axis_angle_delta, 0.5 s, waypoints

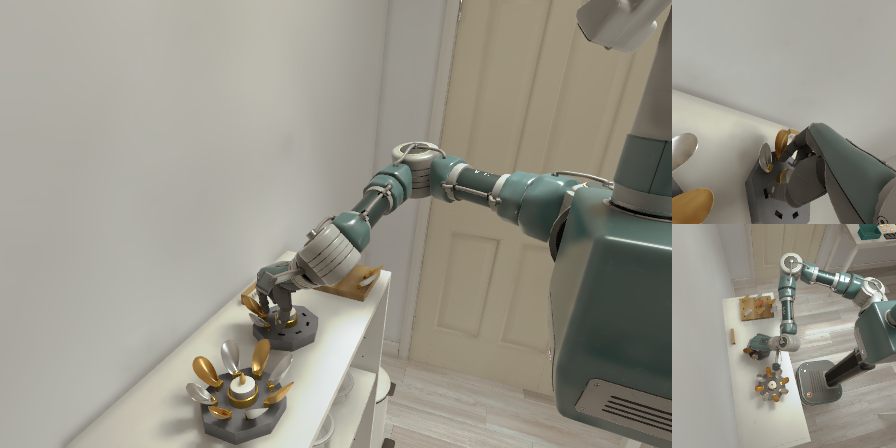R 546 -51 53, 15 -9 -98, 91 -38 18, 21, tips 16 19 126, 15 66 126, 6 43 74, -10 40 66, -22 39 59. Camera 192 500 490, 37 -86 -36, -91 -41 6

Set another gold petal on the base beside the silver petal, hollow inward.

position: -1.6 -5.0 5.7; rotation: -0.06 0.03 1.00 22.2; gripper: 1.2; thumb: -0.1 0.8 -0.1; index: 0.0 -0.1 -0.1; middle: 0.0 0.0 0.0; ring: 0.0 0.0 0.0; little: 0.0 0.0 -0.1
